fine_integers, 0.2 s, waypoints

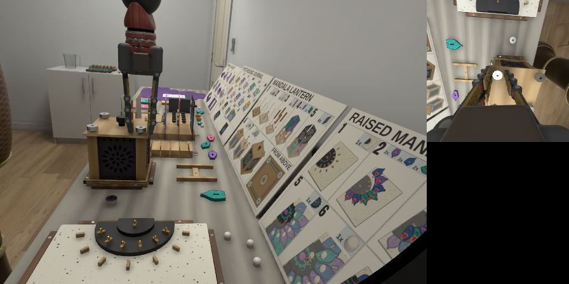R 577 88 162, 0 0 -100, -89 -45 0, 31. Base. Camera 868 -489 359, -18 92 -34, 97 22 9
57676,8760,16197,26675,-16498,6,3139,0,0,0

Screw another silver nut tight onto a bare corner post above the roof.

57709,8696,16233,29926,-9430,-44,3142,9,-7,-1
